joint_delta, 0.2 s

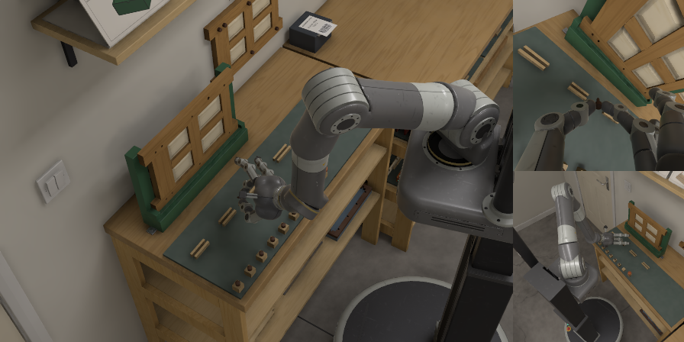R joints -48 55 -17 130 65 -48 70, 561 79 117, 70 -34 -62, 12 -81 58, 7, tips 0 -16 175, 30 94 176, 0 14 178, -30 105 172. Torso joints 954. Base. Camera 113 1133 1505, 24 -62 -75, -95 -31 -5

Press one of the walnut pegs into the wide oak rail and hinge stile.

R485563502443552435584493t500510496i500500500m500484493r500503498 B500500500
